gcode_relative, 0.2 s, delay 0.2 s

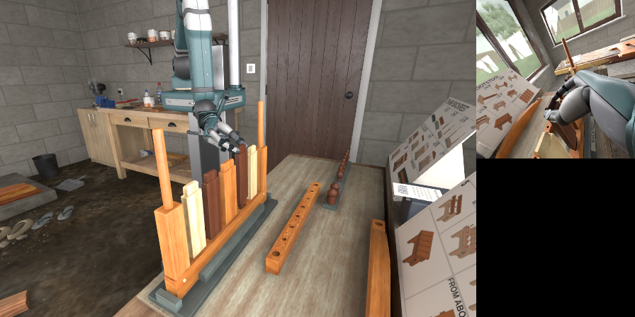R 386 447 1023, 1 92 -40, 100 0 2, 14, tips 16 27 124, 16 68 125, 6 45 63. Base. Camera 872 733 1199, -81 -48 -34, -50 86 -2

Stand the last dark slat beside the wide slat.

G91 G1 X-0.1 Y-0.2 Z-0.5 A0.0 B0.0 C0.0 S0.0
